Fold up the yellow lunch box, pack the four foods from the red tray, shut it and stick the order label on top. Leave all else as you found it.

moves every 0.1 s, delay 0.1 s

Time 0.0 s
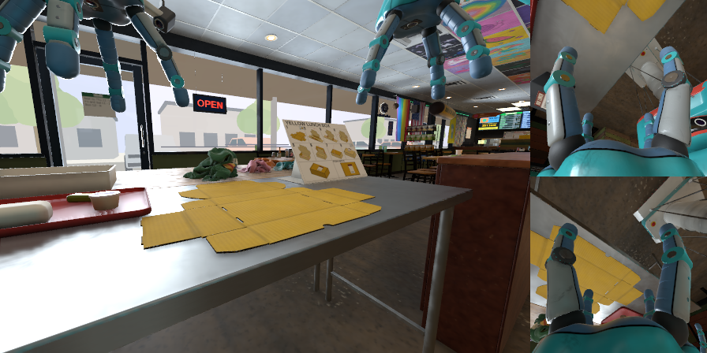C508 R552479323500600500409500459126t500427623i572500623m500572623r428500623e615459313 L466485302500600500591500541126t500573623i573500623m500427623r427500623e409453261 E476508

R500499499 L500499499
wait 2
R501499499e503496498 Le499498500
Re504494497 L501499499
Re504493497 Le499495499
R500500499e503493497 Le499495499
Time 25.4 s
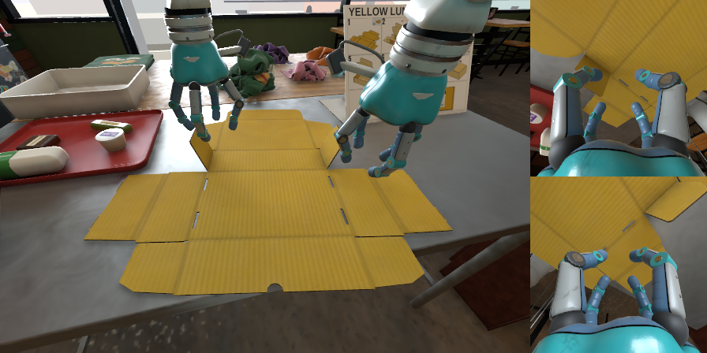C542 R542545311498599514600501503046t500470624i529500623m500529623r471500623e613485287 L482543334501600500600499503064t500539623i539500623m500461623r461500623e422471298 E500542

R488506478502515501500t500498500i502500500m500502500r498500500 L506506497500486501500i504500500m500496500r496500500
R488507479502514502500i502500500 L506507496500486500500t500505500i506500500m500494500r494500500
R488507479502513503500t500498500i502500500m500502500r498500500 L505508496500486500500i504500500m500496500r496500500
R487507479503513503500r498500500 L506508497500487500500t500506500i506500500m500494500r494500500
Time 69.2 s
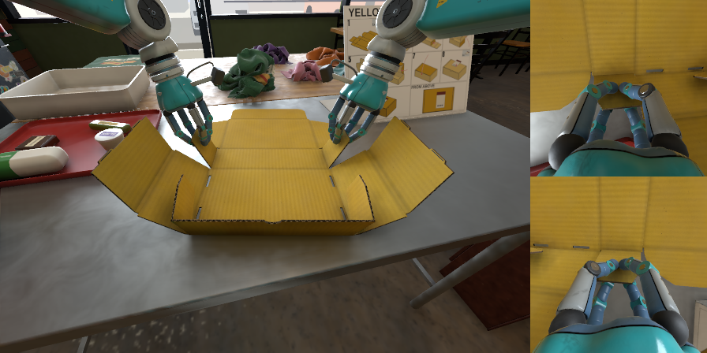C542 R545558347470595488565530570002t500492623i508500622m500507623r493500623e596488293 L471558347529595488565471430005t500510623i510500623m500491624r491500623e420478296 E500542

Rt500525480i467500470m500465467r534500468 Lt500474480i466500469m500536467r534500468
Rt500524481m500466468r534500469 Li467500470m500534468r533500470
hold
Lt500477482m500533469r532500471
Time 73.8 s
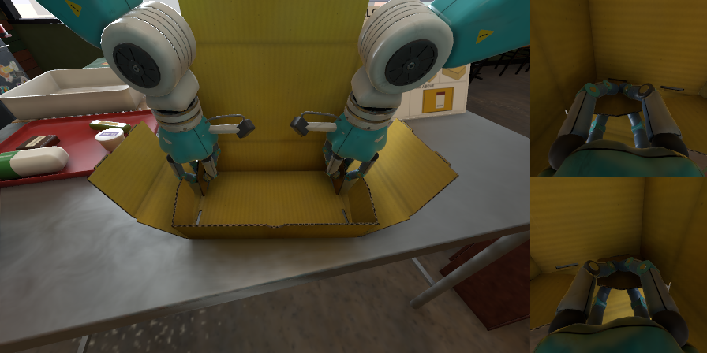C542 R540562324501597523575484564001t500492622i508500622m500507622r493500623e602479294 L476563323499598521575515436006t500510623i510500622m500491622r490500623e431455299 E500542

Lt500507500i508500501m500492500r492500500
Lt500507500i508500501m500492500r492500500
R502504500498500500500 Lt500504500i504500501m500494500r495500500
Li501500501m500497501
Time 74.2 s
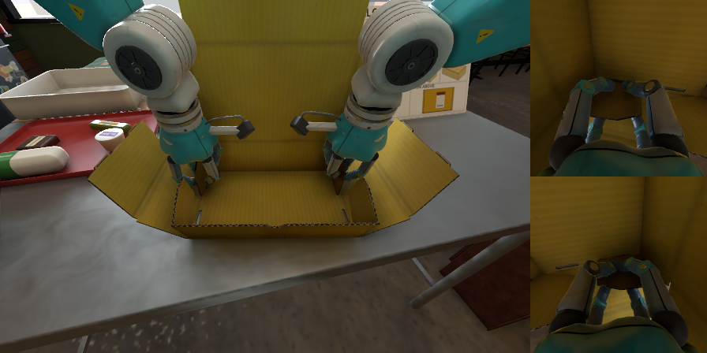C542 R540562324501597522575484564001t500492622i508500622m500507622r493500623e602479294 L476563323499598521575515436020t500517623i518500622m500483622r483500623e431456299 E500542

L500497501t500503501i502500501m500497501r497500501
Ri483500489 L500490501t500502500
L500483500t500505500i504500500m500495500r495500500
L501479500i504500500r496500500
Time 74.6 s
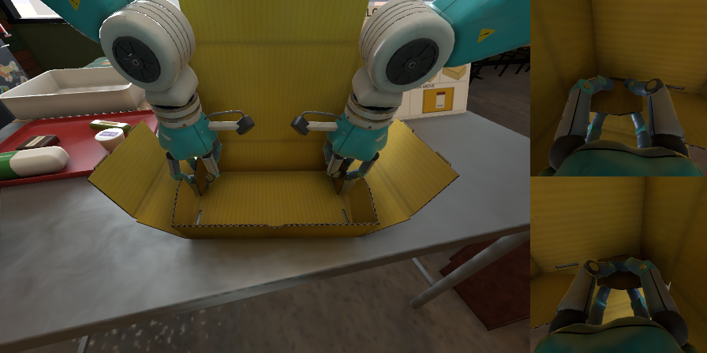C542 R540562324501597522575484564001t500492622i508500622m500507622r493500623e602479294 L476560323499598521575515436026t500520623i520500623m500481623r480500623e430453298 E500542

Rt500512493 L501478500m500496500r496500500
R501504500 L500480499500500499500t500504500i504500500m500496500r496500500
L500481498499501497500t500504500i504500500m500496500r496500500
L500483496498503491500t500505500i505500500m500495500r495500500
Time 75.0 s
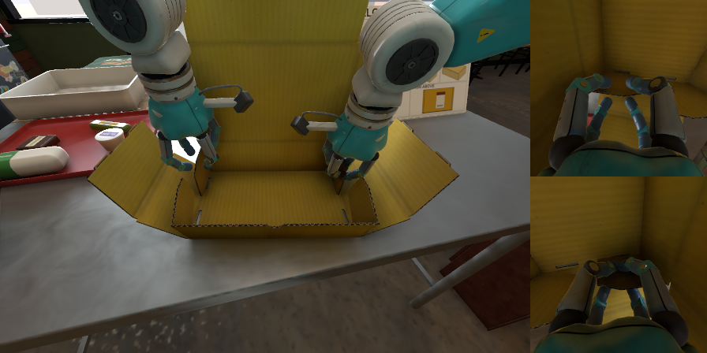C542 R540562324501597522575484564001t500492622i509500622m500507622r493500623e602479294 L476551323501598520575513435035t500525623i524500623m500476623r476500623e427447297 E500542

L501485494498504486500i504500500
L502488492498505482500t500505500i505500500m500495500r495500500
L502490490497505480500i504500500m500496500r496500500
L501491489497506479500t500505500i506500500m500495500r494500500
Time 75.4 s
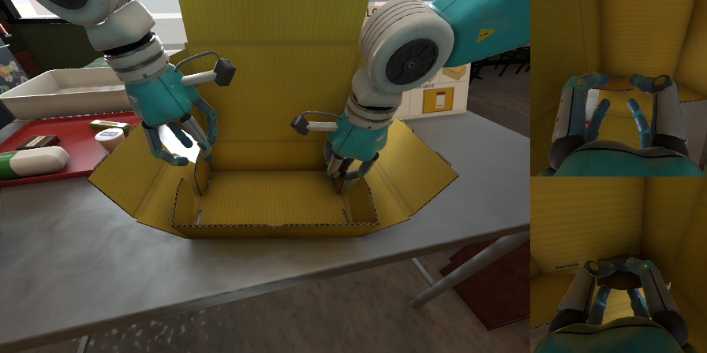C542 R540562324501597522575484564001t500492622i508500622m500507622r493500623e602479294 L477546319527595516571492430045t500530623i529500623m500471623r471500623e412446293 E500542

L502491489497506478500m500496500r496500500
L502491489498506478500t500505500i506500500m500494500r494500500
L502490489498505478500m500496500r496500500
L502491490499505478500t500505500i505500500m500494500r494500500
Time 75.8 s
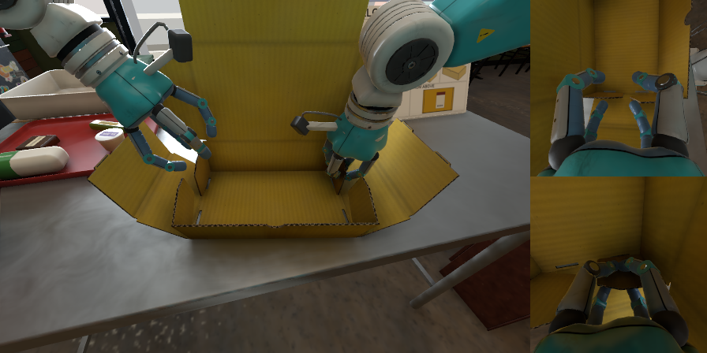C542 R540562324501597522575484564001t500492622i509500622m500507622r493500623e602479294 L479541314561579509556465425057t500535623i535500623m500465623r465500623e395454287 E500542

L502491490499506478500m500496500r496500500
L502491489500506478500t500505500i505500500m500494500r495500500
L502491489500505478500m500496500
L503492490500504478500t500506500i506500500m500494500r494500500
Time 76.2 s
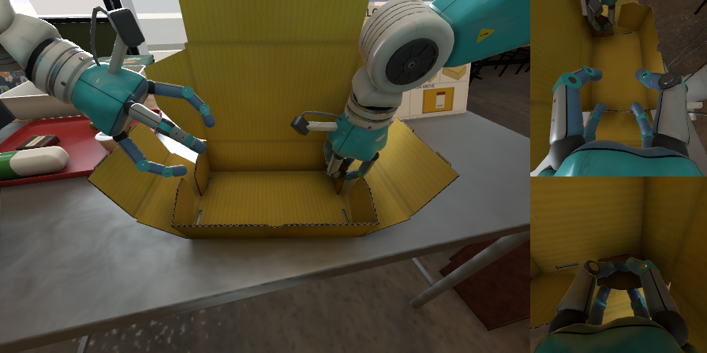C542 R540562324501597522575484564001t500492622i508500622m500507622r493500623e602479294 L481537310581558503539451422066t500540623i539500623m500460623r461500623e379477275 E500542

L502492491501504479500t500504500m500496500
L502495494501503486500
L501498498
hold
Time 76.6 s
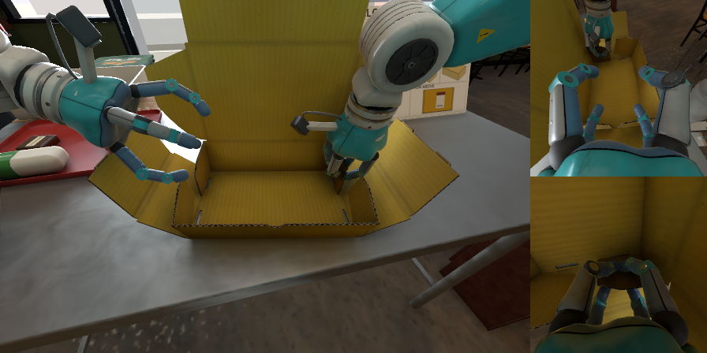C542 R540562324501597522575484564001t500492622i508500622m500507622r493500623e602479294 L481535307591541501525445420073t500543623i543500623m500457623r456500623e376491266 E500542

hold
hold
hold
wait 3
L503506498500499500500
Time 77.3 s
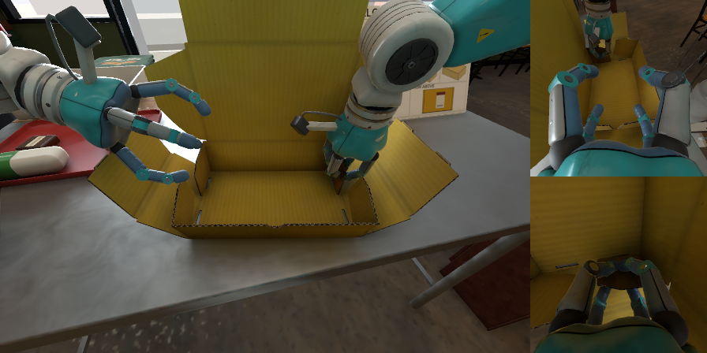C542 R540562324501597522575484564001t500492622i509500622m500507622r493500623e602479294 L481535307591541500525445420073t500543623i543500623m500457623r456500623e376491266 E500542

L505513497
L503514498
L501511502
L500508506
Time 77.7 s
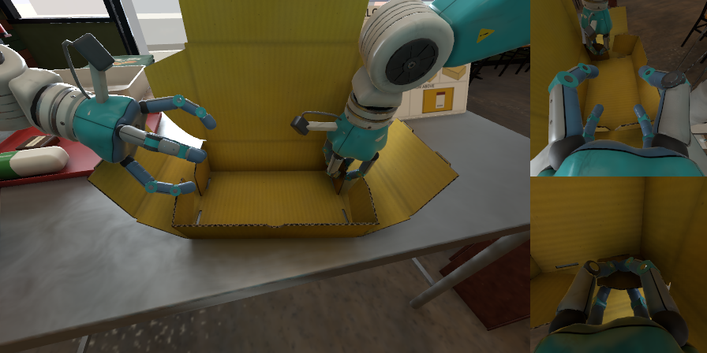C542 R540562324501597522575484564001t500492622i509500622m500507622r493500623e602479294 L483540307591540501526445421073t500543623i543500623m500457623r458500623e378495266 E500542

L500506509
L499506510
L500506510499499500500r495500500
L500506509498499500500r494500500
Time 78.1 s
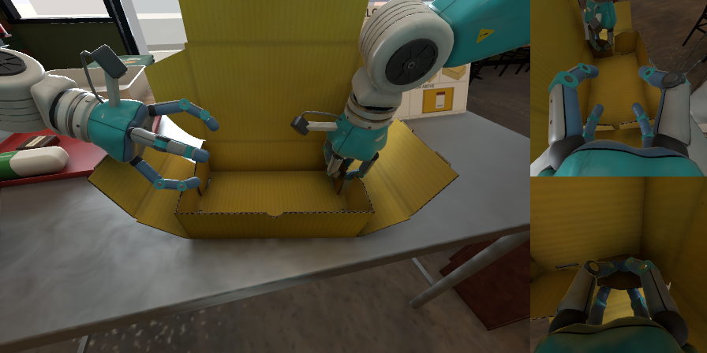C542 R540562324501597522575484564001t500492622i508500622m500507622r493500623e602479294 L483543311591541501526444421073t500543623i543500623m500457623r461500623e380497267 E500542

L499506509497499500500r492500500
L499506507494497500500r491500500
Ri483499490r519499487 L499506505492496500500r490500500
L498507504491496500500r489500500
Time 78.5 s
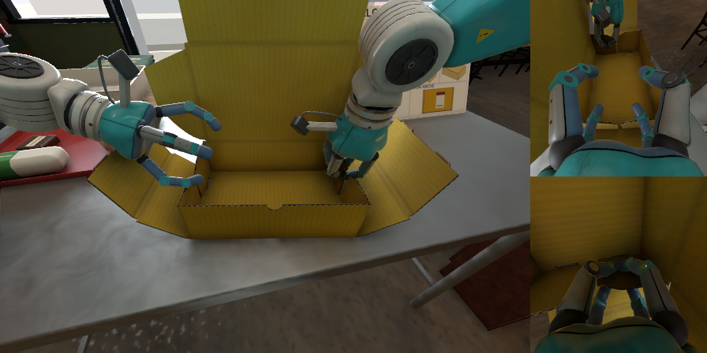C542 R540562324501597522575484564001t500492622i509500622m500507622r493500623e602479294 L482544315591541501529438427073t500543623i543500623m500457623r461500623e382498269 E500542

L498507504492496500500r489500500
L498508502495497500500m500497500r489500500
L498507499497499500500m500494500
Lm500492500
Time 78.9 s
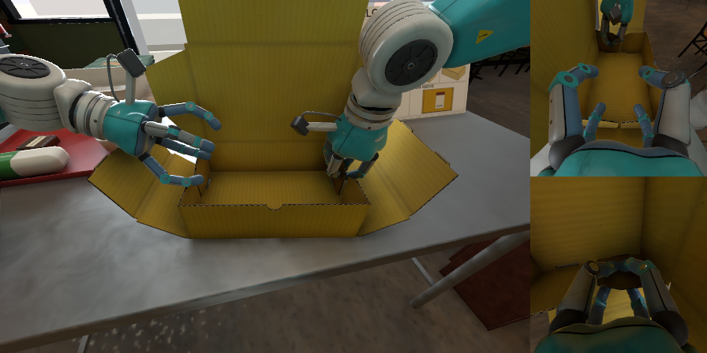C542 R540562324501597522575484564001t500492622i509500622m500507622r493500623e602479294 L482545316591541502531433433067t500543623i543500623m500462623r456500623e382498270 E500542

Lm500490500
Rt500510494i487499493m500486492r515499491 Lm500489501
Rt500503498i495500498m500495497r505500497 Lm500488501
Rt500499500i501500500m500501500r499500500 Lm500487501
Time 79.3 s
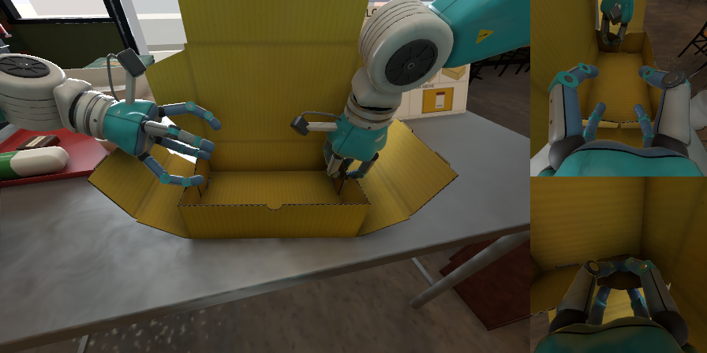C542 R540562324501597522575484564002t500492623i509500622m500507622r492500623e602479294 L482544316591541502531433433068t500543623i543500623m500462623r456500624e382498270 E500542

Rt500498500i502500500m500502500r498500500 Lm500486500
Rt500497500i504500500m500503500r497500500 Lm500485500
Rt500496500i504500500m500504500r496500500 Lr493500499
Rt500493500i508500501m500508500r491500500 Lm500484499
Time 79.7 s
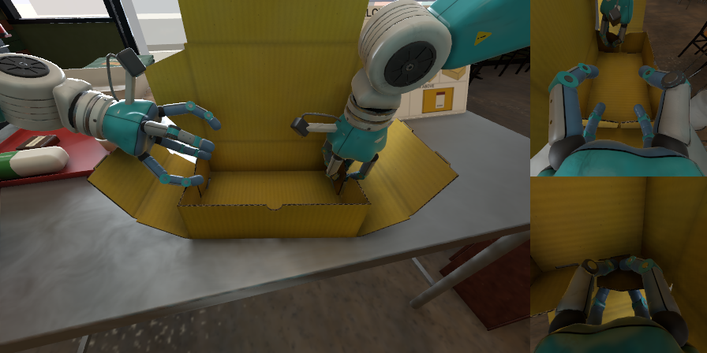C542 R540563324501598521575485564010t500488623i513500622m500511622r489500623e602479294 L482544316591541502531433433069t500543623i543500623m500461624r456500623e382498270 E500542

Rt500492500i509500501 Lm500483499
Rt500495500i508500501m500505501r495500500 Lm500482499
Rt500499501i502500501m500503501
R499497501t500498501i501500501m500504501r497500501 Lm500481498
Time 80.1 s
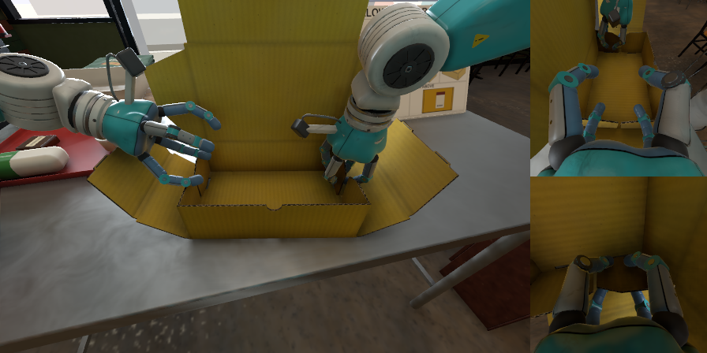C542 R540563324501598521575485564022t500482623i520500623m500517623r483500623e602480294 L482544316591541502531433433069t500543623i543500623m500461624r456500623e382498270 E500542

R500485501r497500500 Lm500480498
R500472500t500496500i502500500m500505500r495500500
R500465500 Lm500479498
R501465500500500501500t500497500i503500500m500503500r497500500 L498508499m500479498
